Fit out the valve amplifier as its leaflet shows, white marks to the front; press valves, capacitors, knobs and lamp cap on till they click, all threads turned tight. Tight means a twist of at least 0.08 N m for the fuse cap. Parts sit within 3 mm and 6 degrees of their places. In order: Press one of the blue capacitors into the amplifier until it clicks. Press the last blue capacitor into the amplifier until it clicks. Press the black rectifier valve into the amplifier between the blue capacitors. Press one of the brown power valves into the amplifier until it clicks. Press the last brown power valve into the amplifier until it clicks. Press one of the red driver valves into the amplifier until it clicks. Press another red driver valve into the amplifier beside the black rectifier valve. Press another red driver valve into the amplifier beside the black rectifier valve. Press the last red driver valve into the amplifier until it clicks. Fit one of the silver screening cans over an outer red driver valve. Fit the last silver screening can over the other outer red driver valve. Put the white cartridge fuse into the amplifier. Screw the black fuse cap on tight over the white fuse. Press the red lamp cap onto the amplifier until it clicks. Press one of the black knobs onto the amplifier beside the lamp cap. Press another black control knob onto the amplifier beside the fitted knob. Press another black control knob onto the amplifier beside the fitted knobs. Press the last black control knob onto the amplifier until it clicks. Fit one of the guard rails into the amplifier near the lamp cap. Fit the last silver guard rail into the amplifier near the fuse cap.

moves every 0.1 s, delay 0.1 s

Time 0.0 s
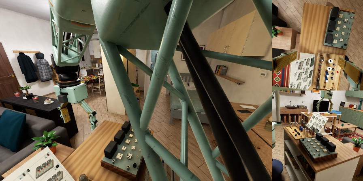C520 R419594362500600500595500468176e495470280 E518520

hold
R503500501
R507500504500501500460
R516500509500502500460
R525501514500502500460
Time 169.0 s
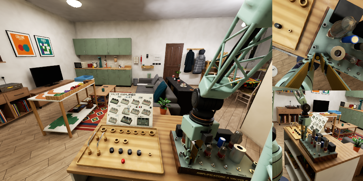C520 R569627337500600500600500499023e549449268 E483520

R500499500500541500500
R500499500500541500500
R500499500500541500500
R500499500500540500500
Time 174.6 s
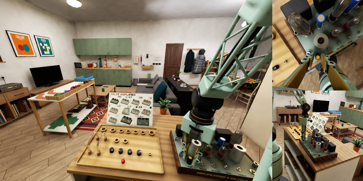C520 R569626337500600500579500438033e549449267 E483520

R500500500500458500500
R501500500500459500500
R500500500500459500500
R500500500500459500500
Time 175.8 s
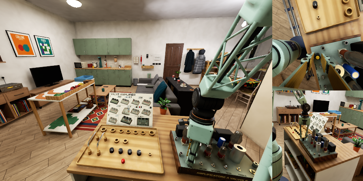C520 R569626337500600500536500593033e548449267 E483520

R500500500500459500500
R500500500500459500500
R500500500500458500500
R500500500500458500500
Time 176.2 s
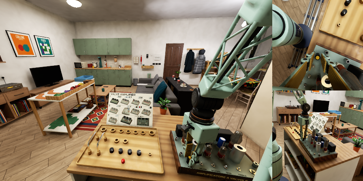C520 R569626337500600500475500597033e549449267 E483520

R500500500500459500500
R500500500500459500500
R500500500500466500500
R500500500500477500500
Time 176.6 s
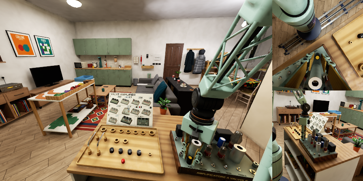C520 R569627337500600500429500570033e548449267 E483520

R500500500500488500500
hold
hold
R500500500500500500467
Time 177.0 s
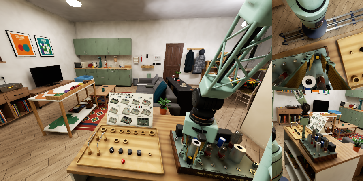C520 R569626338500600500415500552033e549449267 E483520

hold
hold
hold
hold
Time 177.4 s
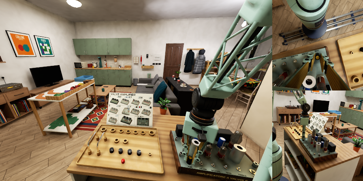C520 R569627337500600500415500552023e549449267 E483520

hold
R500500500500517500500
R500500500500534500500
R500500500500541500500
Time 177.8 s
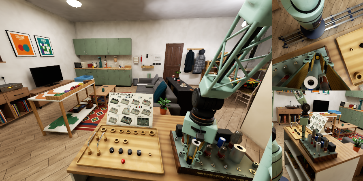C520 R569627337500600500430500571022e549449267 E483520

R500500500500541500500
R500499500500540500500
R500499500500540500500
R500499500500541500500
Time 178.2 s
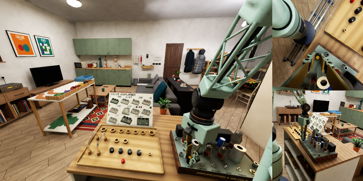C520 R569627337500600500483500599022e549449267 E483520

R500499500500540500500
R500499500500530500500
R500499500500520500500
R500499500500514500500
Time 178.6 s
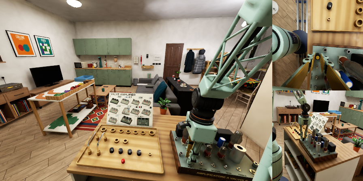C520 R569627337500600500526500597022e549449267 E483520

R500499500500513500500
R500499500500513500500
R500499500500513500500
R500499500500514500500
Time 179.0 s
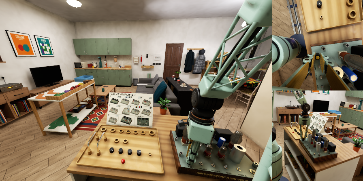C520 R569627337500600500545500589022e549449267 E483520

R500499500500515500500
R500499500500522501500
R500499500500533500500
R500499500500537500500
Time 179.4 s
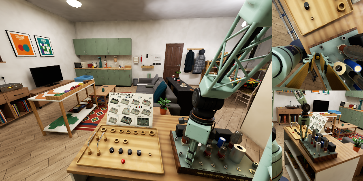C520 R569627337501600500574500567022e549449267 E483520

R500499500500528500500
R500499500500518500500
R500499500500514500500
R500499500500514501500
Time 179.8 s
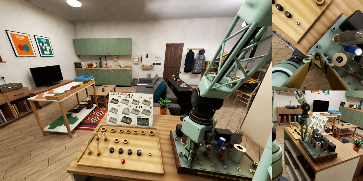C520 R569627338500600500591500541022e549449267 E483520

R500499500500514500500
R500499500500513500500
R500499500500513500500
R500499500500513500500
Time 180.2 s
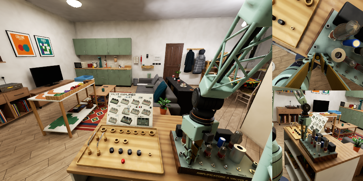C520 R569627337500600499598500521022e549449267 E483520

R500499500500514500500
R500499500500514500500
R500499500501513500500
R500499500500513500500
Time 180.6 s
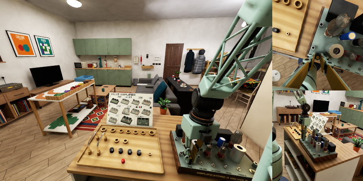C520 R569627338500600500600500501022e549449267 E483520

R499499500500513499500
R500499500500514501500
R500499500500514500500
R500499500500516500500
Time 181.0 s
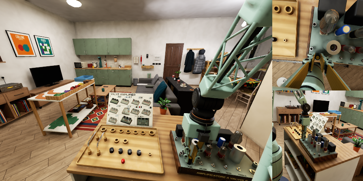C520 R569627338500600500598500480022e549449267 E483520

R500499500500526500500
R499499500500536500500
R499499500500539500500
R500499500500540500500
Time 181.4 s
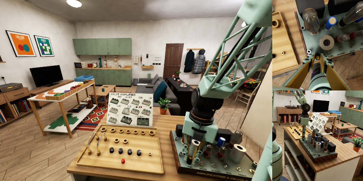C520 R569627337500600500581500442022e549449267 E483520

R500499500500540500500
R500499500500533501500
R499499500500523500500
R499499500500515500500
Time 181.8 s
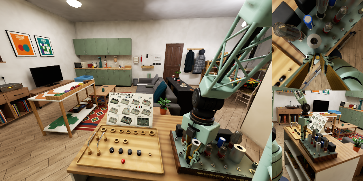C520 R569627337500600500538499408022e549449267 E483520

R499499500500513501500
R499499500500514500500
R499499500500514500500
R499499500501514500500
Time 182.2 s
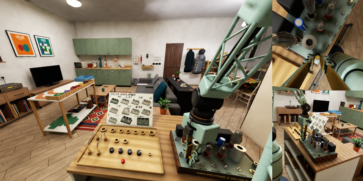C520 R569627337500600500521500402022e549449267 E483520

R499499500500514500500
R499499500500521500500
R499499500500532500500
R499499500500539500500
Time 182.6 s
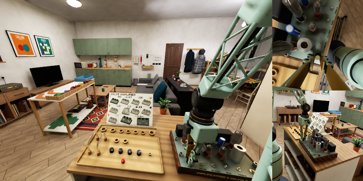C520 R569627337500600500485500401022e549449267 E483520

R499499500500541500500
R499499500500541500500
R499499500501536501500
R499498500500526500500
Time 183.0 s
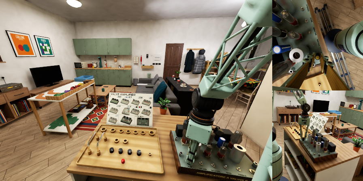C520 R569627337500600500433500426022e549449267 E483520

R499498500500518500500
R499498500500514501500
R500498500500513501500
R499498500500513500500
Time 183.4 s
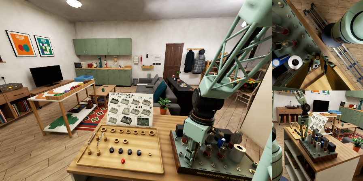C520 R569627337500600500417500444022e549449267 E483520

R499498500501514500500
R499498500500514500500
R500498500500514501500
R500498500500514500500
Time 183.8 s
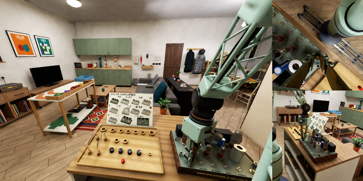C520 R569627337500600500409500459022e549449267 E483520

R499498500500513500500
R499498500500513501500
R500498500500514501500
R499498500500514500500
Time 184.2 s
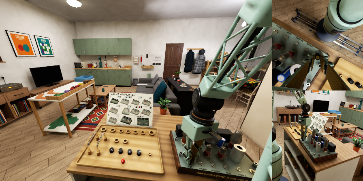C520 R569627337500600500402500482022e549449268 E483520

R500498500501514500500
R500498500500514500500
R500498500500511500500
R500498500501506500500
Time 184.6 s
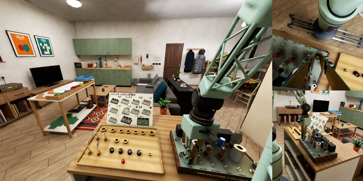C520 R569627337500600500400500501022e549449267 E483520

hold
hold
R499498500500500500510
hold
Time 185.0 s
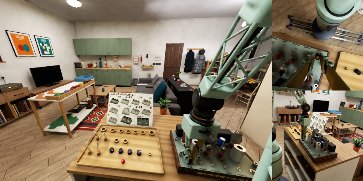C520 R569627337500600500400500502022e549449268 E483520

hold
R500499500
R501501501500494500500
R500501500500478500500
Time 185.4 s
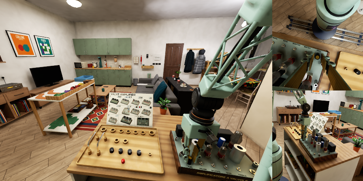C520 R569626338500600500400500502033e549449267 E483520

R500500500500464500500
R500500499500459500500
R500500500500459500500
R500500500500459500500
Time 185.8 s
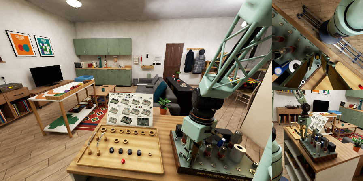C520 R569627337500600500412500452033e549449267 E483520

R500500500500459500500
R500500500500459500500
R500500500500459500500
R500500500500459500500
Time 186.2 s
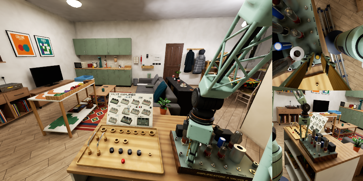C520 R569627337500600500463500407033e549449267 E483520

R500500500500459500500
R500500500500459500500
R500500500500459500500
R500500500500459500500
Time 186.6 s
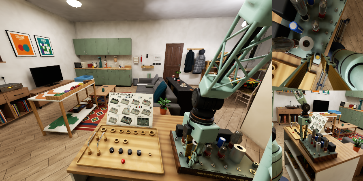C520 R569627338500600500516500401033e549449267 E483520

R500500500499459500500
R500500500499459500500
R500500500500459500500
R500499500500459500500
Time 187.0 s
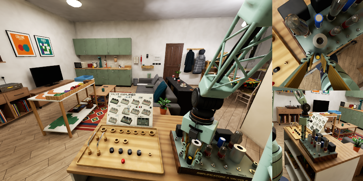C520 R569627337500600500570500429033e549449267 E483520

R500500500500459500500
R500500500500459500500
R500500500500459500500
R500500500500460500500
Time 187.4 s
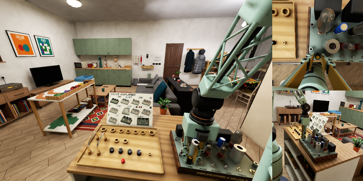C520 R569626337500600500599500483033e549449267 E483520

R500500500500467500500
R500500500500478500500
R500500500500489500500
hold
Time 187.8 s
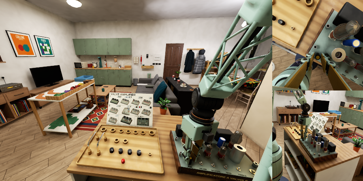C520 R569626337500600500596500526033e549449267 E483520

hold
R500500500500500500468
hold
hold
hold
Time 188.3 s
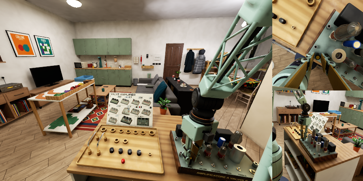C520 R569626338500600500596500527025e549449267 E483520

hold
hold
hold
hold
R500500500500517500500
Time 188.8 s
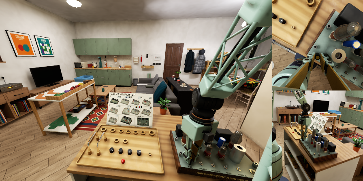C520 R569627338500600500596500527024e549449267 E483520

R500500500500534500500
R500500500500541500500
R500500500500541500500
R500500500500541500500
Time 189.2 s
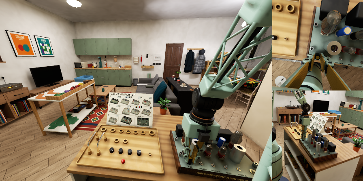C520 R569627338500600500598500479024e549449267 E483520

R499500500500541500500
R499499500500541500500
R499499500500539500500
R500499500500532500500
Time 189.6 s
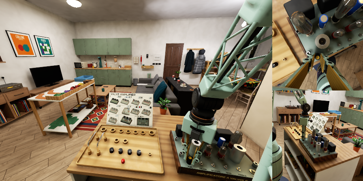C520 R569627337500600500568500427024e549449267 E483520

R499499500500523500500
R499499500500518500500
R499499500500517500500
R499499500500513500500
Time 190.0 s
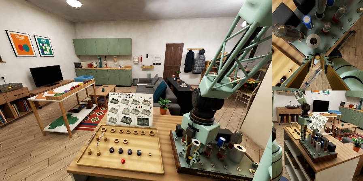C520 R569627337500600500536500407024e549449267 E483520

R499499500500508500500
R499499500500506500500
R499499500500506501500
R499499500499506500500
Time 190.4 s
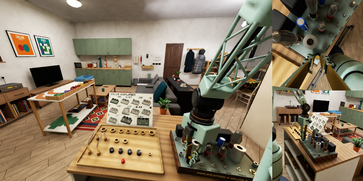C520 R569627337500600500526500403024e548449267 E483520

R499499500500506501500
R499499500500506501500
R499499500500506501500
R499499500499506500500
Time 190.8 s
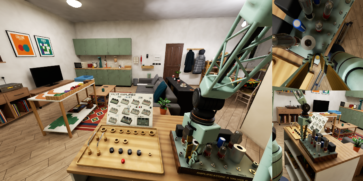C520 R569627337500600500518500402024e549449267 E483520

R500499500500506500500
R500499500500506500500
R500499500500507500500
R500499500500510500500
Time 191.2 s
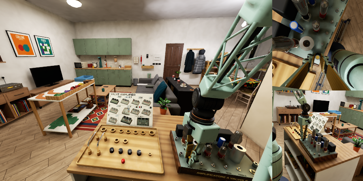C520 R569627337500600500510500400023e549449267 E483520

R500499500500515500500
R500499500500517500500
R500499500500517500500
R500499500500512500500
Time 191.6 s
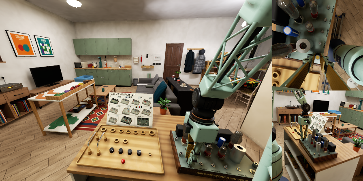C520 R569627337500600500489500401023e549449267 E483520

R500500500500495500500
hold
hold
hold
